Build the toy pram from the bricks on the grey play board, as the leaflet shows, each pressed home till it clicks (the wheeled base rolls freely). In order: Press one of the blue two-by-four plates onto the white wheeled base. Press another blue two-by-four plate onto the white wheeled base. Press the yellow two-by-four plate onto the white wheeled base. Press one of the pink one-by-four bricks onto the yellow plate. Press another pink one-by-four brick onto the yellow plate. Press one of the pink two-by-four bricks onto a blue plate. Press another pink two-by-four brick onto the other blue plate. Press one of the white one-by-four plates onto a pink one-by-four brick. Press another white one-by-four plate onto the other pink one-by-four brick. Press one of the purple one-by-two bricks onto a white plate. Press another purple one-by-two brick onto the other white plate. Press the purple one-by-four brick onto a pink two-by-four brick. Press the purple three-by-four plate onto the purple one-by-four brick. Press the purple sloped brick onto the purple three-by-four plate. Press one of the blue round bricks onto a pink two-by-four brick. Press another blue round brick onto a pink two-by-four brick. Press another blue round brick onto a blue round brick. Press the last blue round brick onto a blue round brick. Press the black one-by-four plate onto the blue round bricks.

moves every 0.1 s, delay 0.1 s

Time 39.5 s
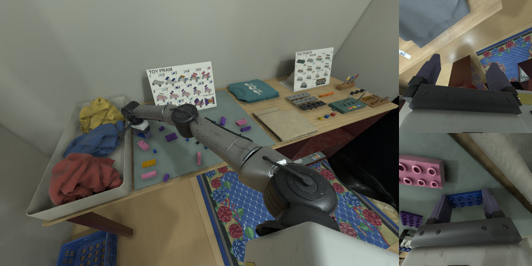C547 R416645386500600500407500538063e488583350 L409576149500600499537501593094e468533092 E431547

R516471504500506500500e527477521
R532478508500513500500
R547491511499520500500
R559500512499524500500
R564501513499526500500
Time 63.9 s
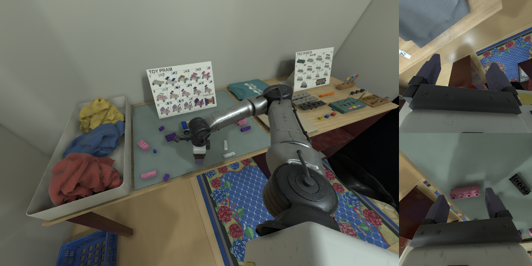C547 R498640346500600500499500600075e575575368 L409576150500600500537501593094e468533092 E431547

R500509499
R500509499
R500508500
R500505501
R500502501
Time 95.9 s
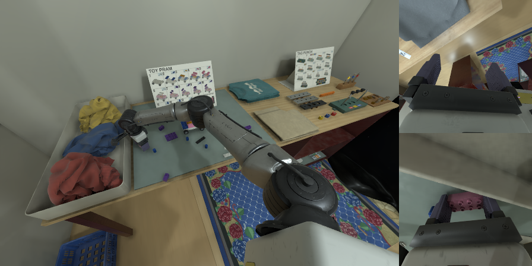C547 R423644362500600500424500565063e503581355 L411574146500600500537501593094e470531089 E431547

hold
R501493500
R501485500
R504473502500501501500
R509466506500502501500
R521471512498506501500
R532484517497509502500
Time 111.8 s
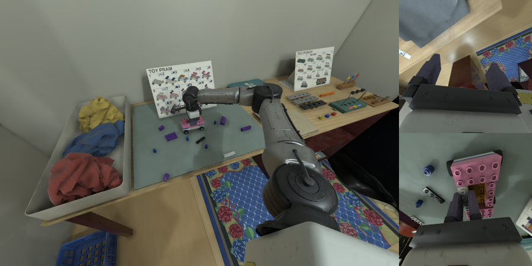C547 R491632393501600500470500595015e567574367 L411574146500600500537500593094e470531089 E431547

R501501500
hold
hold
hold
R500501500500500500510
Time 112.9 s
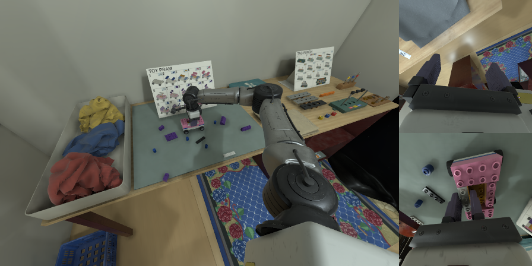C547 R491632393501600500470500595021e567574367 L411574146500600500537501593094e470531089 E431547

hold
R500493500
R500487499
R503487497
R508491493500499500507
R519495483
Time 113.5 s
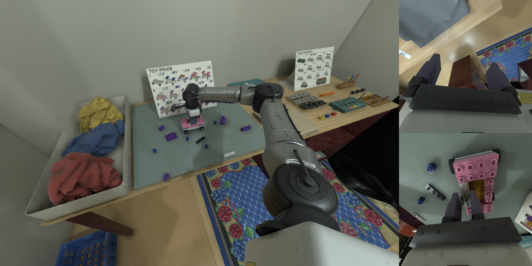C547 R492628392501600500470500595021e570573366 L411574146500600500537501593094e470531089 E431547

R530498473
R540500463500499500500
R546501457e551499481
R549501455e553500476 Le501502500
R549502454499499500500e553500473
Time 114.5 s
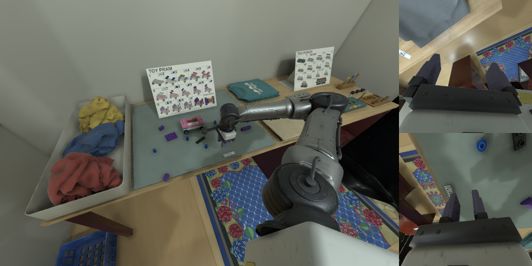C547 R534635353500600500466500594028e614571342 L411574146500600500537501593094e470531089 E431547

R512514489
R504506497
hold
hold
R500500500500499500500
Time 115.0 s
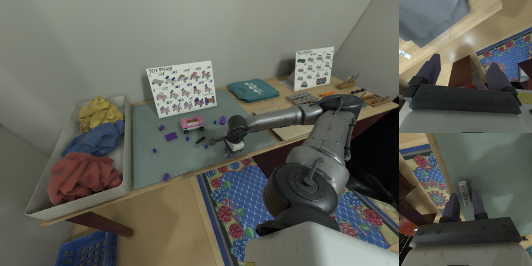C547 R539641348500600500466500594028e617570340 L411574146500600500537501593094e470531089 E431547

hold
R500499500
hold
hold
R500504500
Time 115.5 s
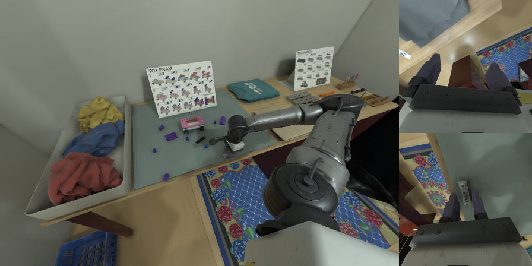C547 R539640348500600500465500594028e617570340 L411574146500600500537501593094e470531089 E431547

R500507500
R500508500
R500508500
R500507500
R500504500
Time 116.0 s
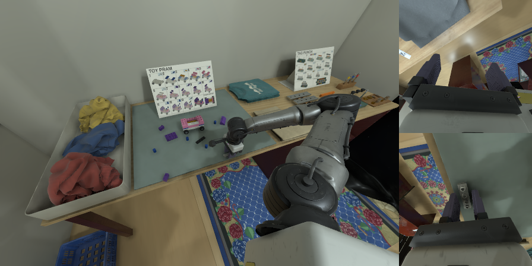C547 R539644348500600500465500594028e615570341 L411574146500600500537501593094e470531089 E431547

hold
hold
R500500500500500500480
hold
hold
hold
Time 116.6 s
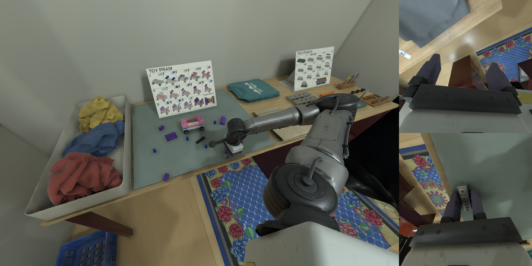C547 R539645348500600500466500594016e615570341 L411574146500600500537501593094e470531089 E431547

hold
hold
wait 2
R498493502
R493483507
R483469519500501500500e492505507
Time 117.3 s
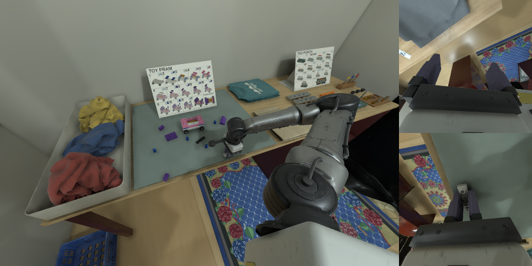C547 R538641349500600500466500594015e615570342 L411574146500600499537501593094e470531089 E431547

R472460531e482507517
R462464541500501500500e470506527
R457477547
R455489549500501500500
R455496549
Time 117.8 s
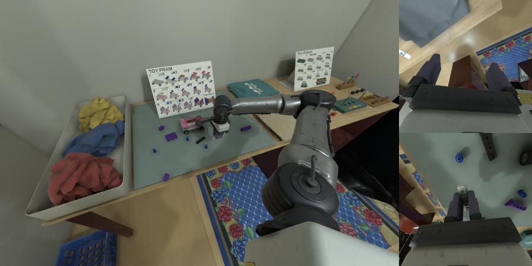C547 R519627370500600499467501595015e599572354 L411574146500600499537501593094e470531089 E431547

R455500549501501500500
R455501549501501500500
R456501549
R457501547501501500500
R463502540
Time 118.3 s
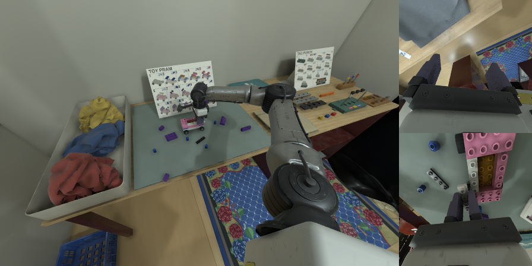C547 R496627395500600499469501595015e571573366 L411574146500600499537501593094e470531089 E431547

R472504531
R484505519
R493505509
R499504503
hold
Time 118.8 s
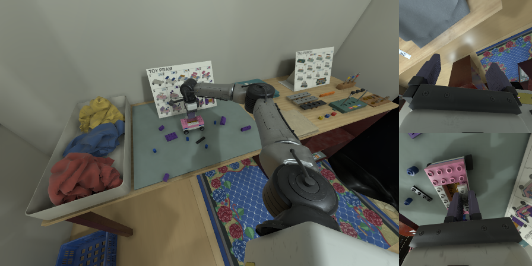C547 R488629404500600500469500595015e560574368 L411574146500600499537501593094e470532089 E431547

hold
hold
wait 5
R500503500
R500506500500501500500
R500506500
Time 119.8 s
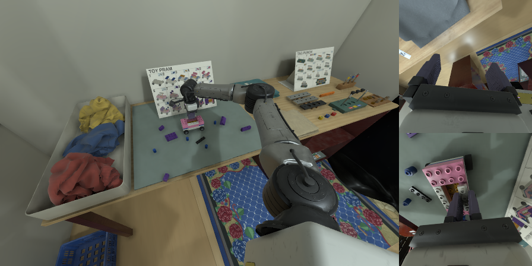C547 R488630404500600500470500595015e560574368 L411574146500600500537501593094e470532089 E431547

R500504500
R500503500
R500503500
hold
hold
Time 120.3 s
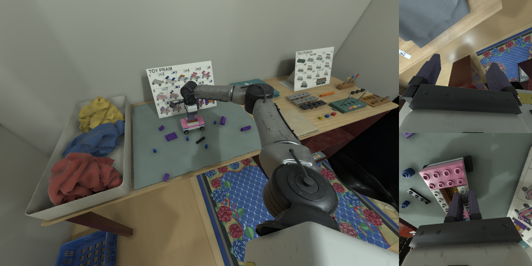C547 R488632404500600500470500595015e560575368 L411574146500600500537501593094e470532089 E431547

R500503500
R500505500
R500507500
R501509500500500500500
hold
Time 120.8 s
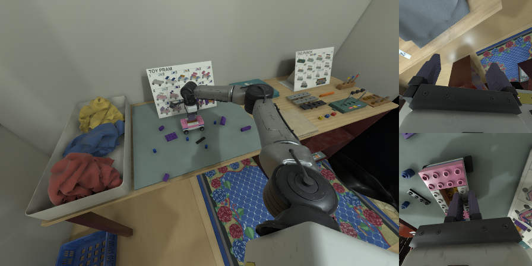C547 R488632404500600500470500595015e560575368 L411574146500600500537501593094e470532089 E431547

hold
R501505500
R501503500
R500502500
R500501500
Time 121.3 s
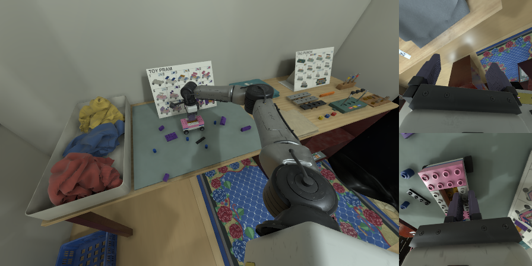C547 R488632404500600500470500595015e560575368 L411574146500600500537500593094e470532089 E431547

R500500500
hold
hold
hold
hold
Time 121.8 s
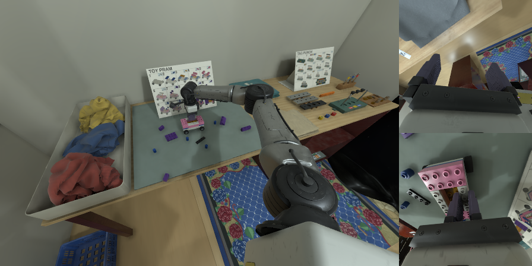C547 R488632404500600500470500595015e560575368 L411574146500600500537501593094e470531089 E431547

R500500500500500500510
R500500500500500500506
hold
hold
hold
hold
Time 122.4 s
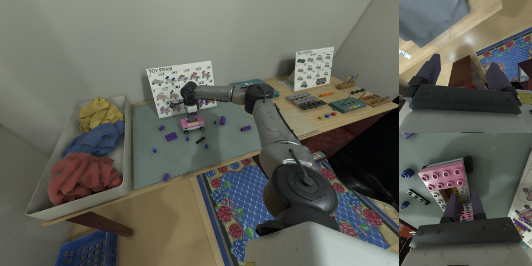C547 R488632404500600500470500595023e560575368 L411574146500600500537501593094e470531089 E431547

hold
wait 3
R500495500
R500489500
R497488499500499500500
R492490498500497500507
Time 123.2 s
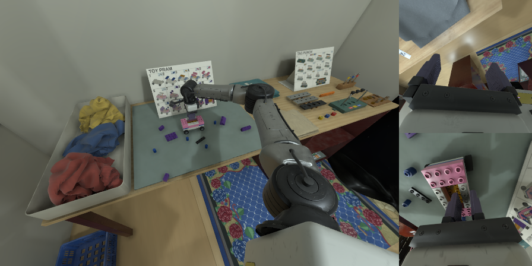C547 R487629404500600500469500595021e560574368 L411574146500600500537501593094e470532089 E431547

R480495495500492500500e484497502
R466498493500486500500e471498502
R452499490500480500500e458499501
R443501488500476500500e448500499
R439505487500475500500
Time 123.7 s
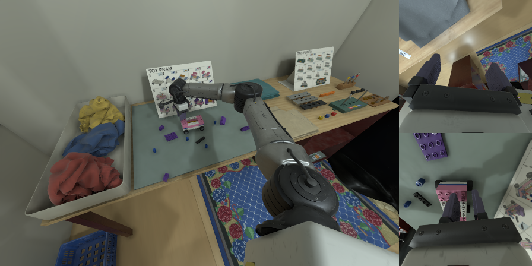C547 R468627400500600499444500583028e543573368 L411574146500600499537501593094e470531089 E431547

R441511487501476500500
R448518488501478500500
R457524490500482500500
R472520494500488501500
R485513497500494501500
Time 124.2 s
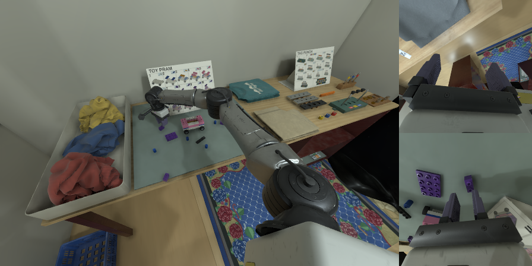C547 R443636395500600500419501558028e518578363 L411574146500600499537501593094e470531089 E431547

R496506501
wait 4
R500500500
hold
hold
R500505500500499500500
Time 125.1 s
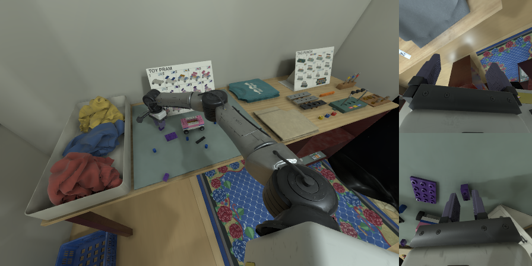C547 R442637395500600500418500557028e516579362 L411574146500600500537501593094e470531089 E431547

R500510500
R500512500
R500511500
R500510501
R500507501
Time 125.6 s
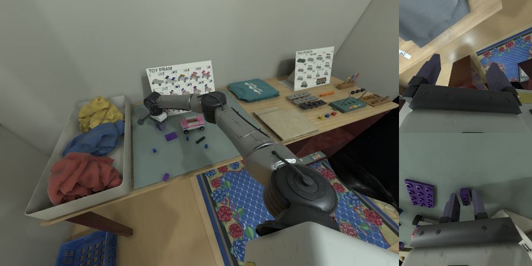C547 R442642395500600500417500556028e515581361 L411574146500600500537501593094e470531089 E431547

R500503500
hold
hold
R500500500500500500480
R500500500
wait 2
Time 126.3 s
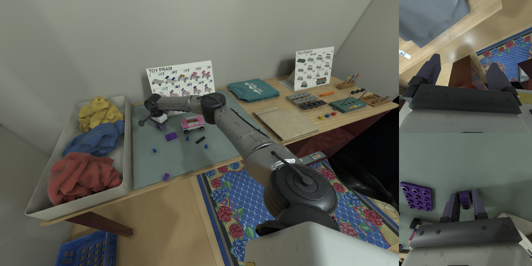C547 R442644395500600500417500556028e515582361 L411574146500600500537501593094e470531089 E431547

hold
hold
hold
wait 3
R504493501500502500500
R509484502500504500500
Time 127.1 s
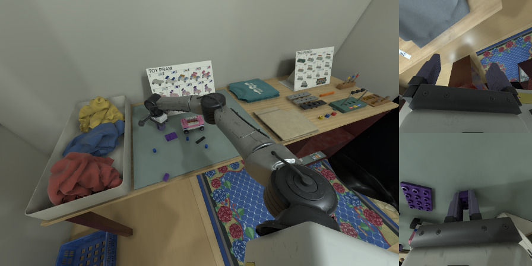C547 R443643395500600500418500557015e516581362 L411574146500600499537501593094e470531089 E431547

R522470506500508500500
R536462509500512500500
R550464512500517500500
R558474513500521499500
R562487513499522499500
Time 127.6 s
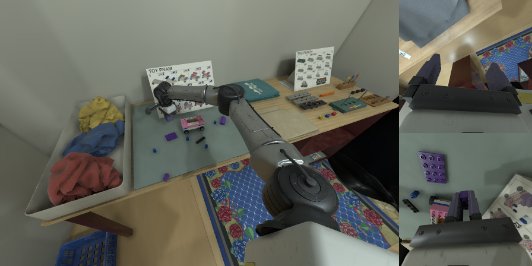C547 R463627400500600501434499576015e538574367 L411574146500600500537500593094e470531089 E431547

R562496513499522500500
R560500513499521500500
R555500512500520500500
R542502509500516500500
R528504506500510499500
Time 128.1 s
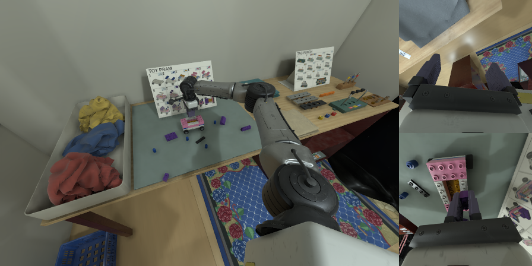C547 R492626406500600500465500594015e563573367 L411574146500600500537500593094e470531089 E431547

R513504503500505499500
R505503502500502500500
R501502501
hold
hold
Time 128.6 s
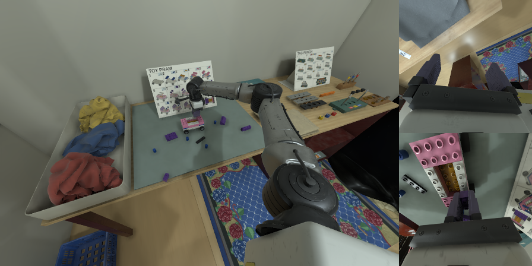C547 R495627407500600500470500595015e566573367 L411574146500600500537501593094e470531089 E431547

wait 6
R500501499
R500503499
R500504500
R500504500
R500503500
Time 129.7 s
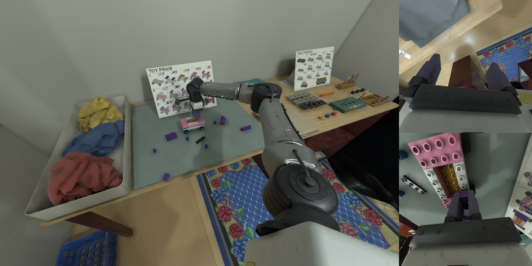C547 R495628407500600500470500595015e566574367 L411574146500600500537501593094e470531089 E431547

R500504500
R501505500
R500506500
hold
hold
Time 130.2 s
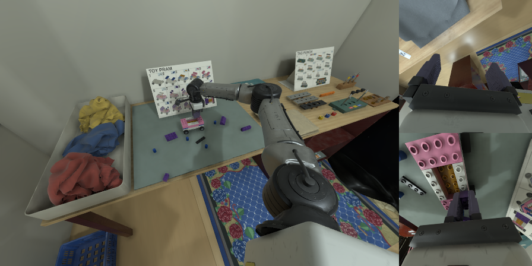C547 R495629407500600500470500595015e566574367 L411574146500600500537501593094e470531089 E431547

R501502500
R501501500
R501500500
hold
hold
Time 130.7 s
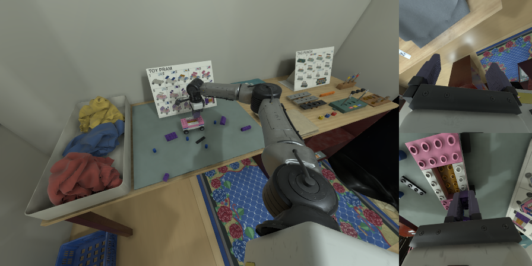C547 R495629407500600500470500595015e566574367 L411574146500600500537501593094e470531089 E431547

hold
R500500500500500500510
R500500500500500500506
hold
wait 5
R500493500
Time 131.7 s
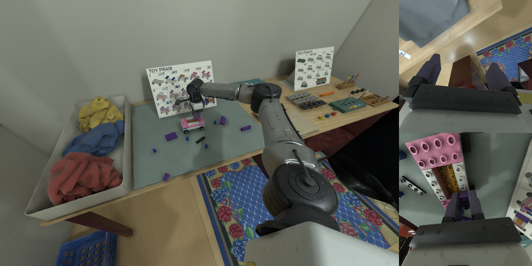C547 R495629407500600500470500595021e566574367 L411574146500600500537501593094e470531089 E431547

R500487500
R500483500
R499484498500501499507
R496490490500506499500
R492497480500513500500
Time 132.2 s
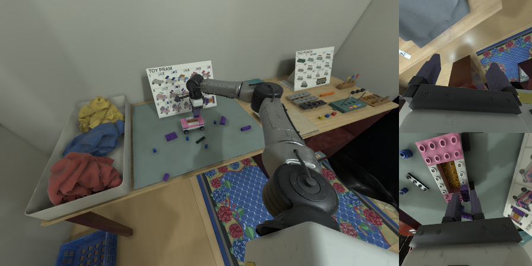C547 R495623406500600500471500596021e566573367 L411574146500600500537501593094e470531089 E431547

R488500465500524500500
R483501452499533500500
R480501444499538500500
R478501441500540500500e493497501 Le500499500
R478500439500541500500
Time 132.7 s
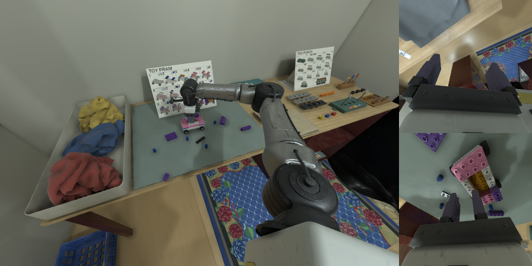C547 R487622384500600500523500597028e566573367 L411574146500600500537501593094e470531089 E431547

R477499439500541500500
R478501439499541500500
R478501439499541500500
R478501439499541500500e467499503
R477503439500541500500e461498502
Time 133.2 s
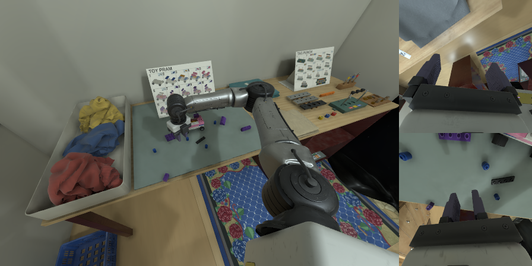C547 R476623352500600500583500556028e554573368 L411574146500600499537501593094e470531089 E431547

R477512439500542500500e455502499
R478522441500541500500e453508497
R482529447499536500500e455513494
R485530455499530501500e462515493
R490524471499520500500e473511494
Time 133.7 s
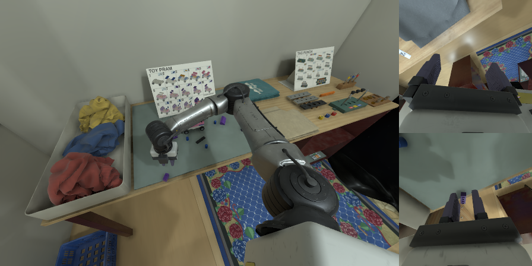C547 R465632322500600500600500490028e531577366 L411574146500600499537501593094e470531089 E431547

R495514485500511500500
R498505496
hold
R500500500
hold
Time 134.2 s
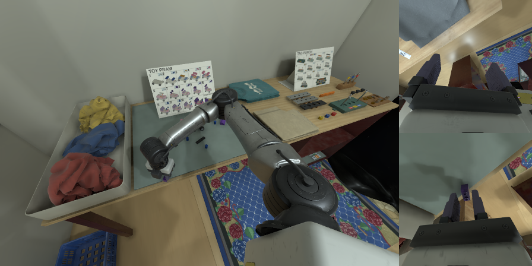C547 R462638316500600500597500476028e527579365 L411574146500600500537501593094e470531089 E431547

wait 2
R500505500
R500509499
R500512499
R500512499500501500500
R501510500
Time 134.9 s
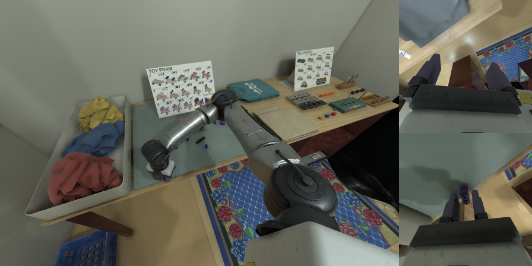C547 R463642316500600500597500475028e526581365 L411574146500600500537501593094e470531089 E431547

R500506500
R500503501
hold
hold
R500500500500500500480
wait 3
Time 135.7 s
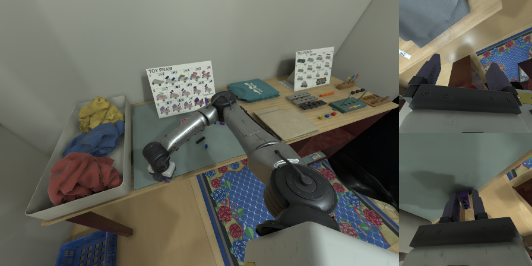C547 R463644316500600500597500475028e526582365 L411574146500600500537501593094e470531089 E431547

hold
hold
hold
hold
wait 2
R502493503500497500500
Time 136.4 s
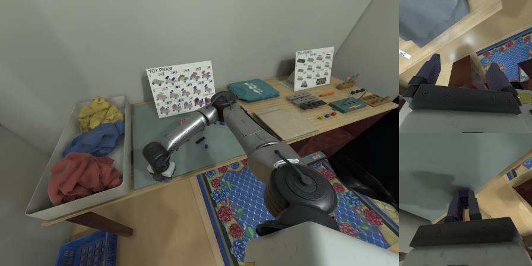C547 R463644316500600500597500475015e526582365 L411574146500600500537501593094e470531089 E431547

R504484509500493500500
R510469522500483500500
R516460536500473500500
R522464548500464500500
R526476555500458500500
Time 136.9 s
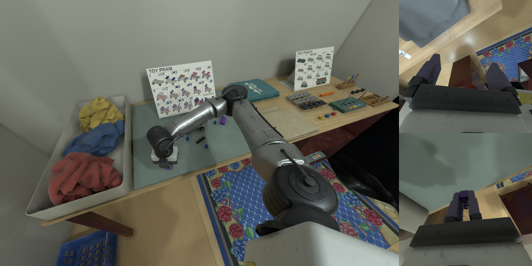C547 R469629330499600500599500512015e541575368 L411574146500600500537500593094e470531089 E431547

R527488558500455499500
R527496558500454499500
R527500558500454500500
R527501559500454500500
R527500560501454500500
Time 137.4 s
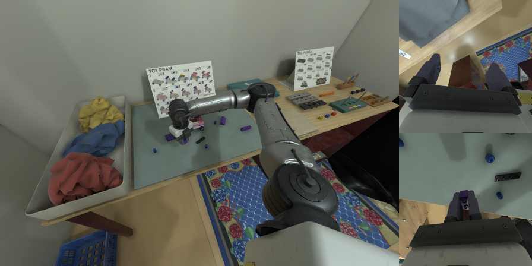C547 R483626361500600499559501581015e564573367 L411574146500600500537500593094e470531089 E431547

R526500559501454500500
R526500558501455500500
R525500555500457500500
R521502547500463500500
R516503536501471500500
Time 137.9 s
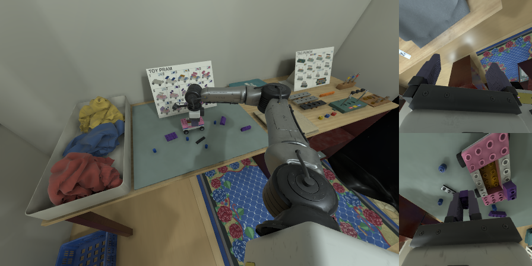C547 R497626390500600499486501599015e574573365 L411574146500600500537500593094e470531089 E431547

R509504521501482500500
R503504509500492500500
hold
R500501500
hold
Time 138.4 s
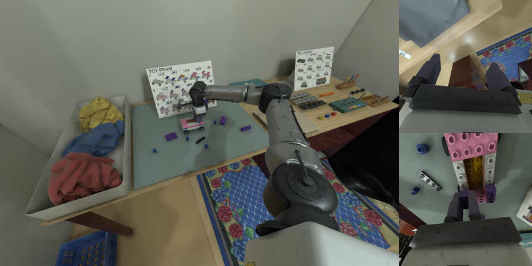C547 R499627395500600500470500596015e574573365 L411574146500600500537501593094e470531089 E431547

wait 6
R499501500
R499502500
R500503500
R500504500
R500504500
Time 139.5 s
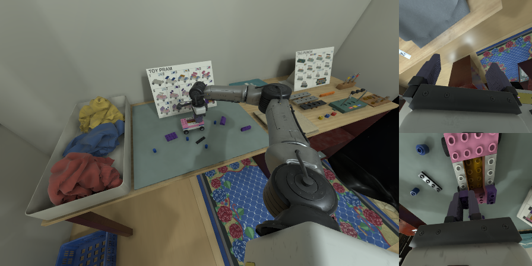C547 R499628395501600500470500596015e574573365 L411574146500600500537501593094e470531089 E431547

R500504500
R500505500
R500505500
R500504500
hold
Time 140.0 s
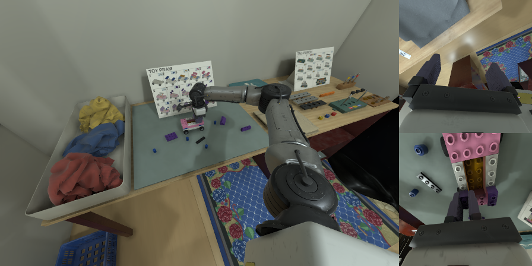C547 R499629395500600499470501596015e574573365 L411574146500600500537501593094e470531089 E431547

R501502500501500500500
R501501500
R500500500
hold
hold
